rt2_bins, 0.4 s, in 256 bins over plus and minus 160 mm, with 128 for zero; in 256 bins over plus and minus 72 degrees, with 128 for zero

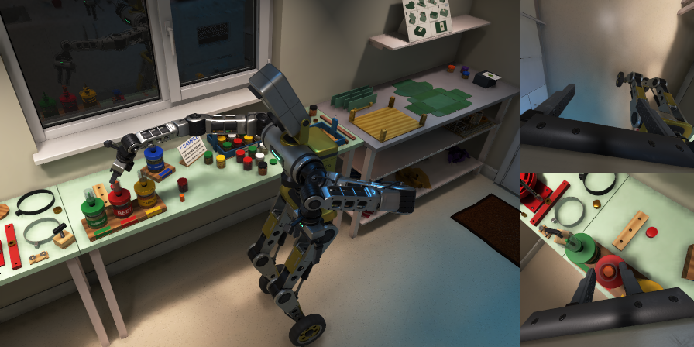R 694 -337 228, 42 -27 -87, -54 -84 0, 42. L 222 412 335, 0 0 -100, 0 -100 0, 110. Base. Camera 739 1123 1307, -35 -70 -62, -90 44 1

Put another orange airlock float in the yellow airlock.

0 92 129 148 136 139 116 144 128 128 128 128 128 128 0 128 128 128
